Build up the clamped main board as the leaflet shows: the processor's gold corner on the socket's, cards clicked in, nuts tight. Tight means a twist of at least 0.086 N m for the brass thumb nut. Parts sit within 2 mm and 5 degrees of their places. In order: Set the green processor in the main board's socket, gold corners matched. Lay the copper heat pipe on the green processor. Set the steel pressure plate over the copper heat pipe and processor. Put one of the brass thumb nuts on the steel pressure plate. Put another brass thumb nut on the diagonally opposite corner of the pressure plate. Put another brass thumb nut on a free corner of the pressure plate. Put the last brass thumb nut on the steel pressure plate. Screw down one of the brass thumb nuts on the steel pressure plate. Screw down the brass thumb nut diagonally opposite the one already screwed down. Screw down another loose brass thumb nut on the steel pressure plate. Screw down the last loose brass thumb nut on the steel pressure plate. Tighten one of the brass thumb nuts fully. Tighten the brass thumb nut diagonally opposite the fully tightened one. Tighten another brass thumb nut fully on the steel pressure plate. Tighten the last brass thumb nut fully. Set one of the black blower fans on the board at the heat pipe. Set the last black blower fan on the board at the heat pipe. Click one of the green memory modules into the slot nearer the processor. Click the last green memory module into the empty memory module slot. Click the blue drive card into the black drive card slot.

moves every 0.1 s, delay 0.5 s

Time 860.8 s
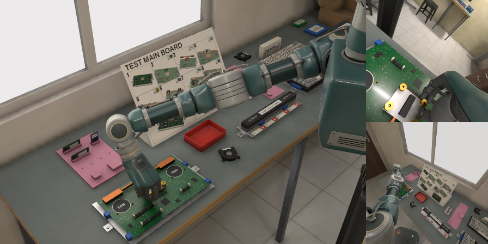C538 R470733466492599509570512430011t515533624i524560626m507559625r490540566l479539559e529665498

R501499498500550500500t503513496r500500497l501501497e514506537
R500499497500547500500m500494498r500500497l501501497
R500499497500546501500e510506518
R500499498500546501500r500500497l500500498
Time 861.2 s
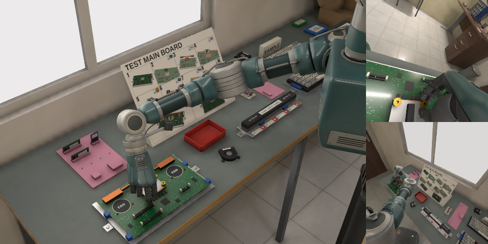C538 R470734466497599511522511403009t514533624i523557625m507557625r490540565l478539559e532672522

R500499498500546501500
R500500498500548500500m500493497r500501497l500500498
R500499498500547500500
R500499498500531501500
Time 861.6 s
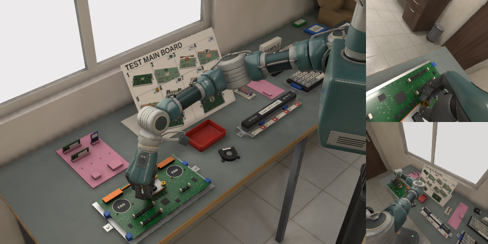C538 R470734466504599510454511412006t514535624i523555624m506558625r490540561l479540555e538675538

R500499498501513501500r499501498l500501499
hold
hold
R500499498501497500500t502509497i499497499m499494497r500501500
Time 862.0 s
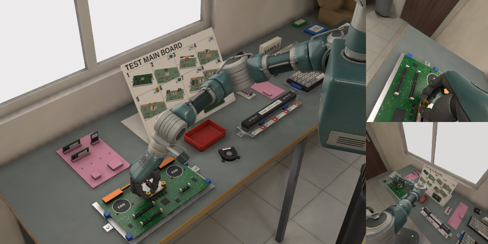C538 R470734466508600504409509459006t515536623i524556625m506558625r490540558l479540553e541679540

R500499498500491500500t501503499i500499499m500498499r501500500
R501497497500477500500t500499500i500501500m500501500
R501495497500465500500t500499500i500501500m501502500r500499500
R501495497500458500500t500498500i500502500m500502500e493480507
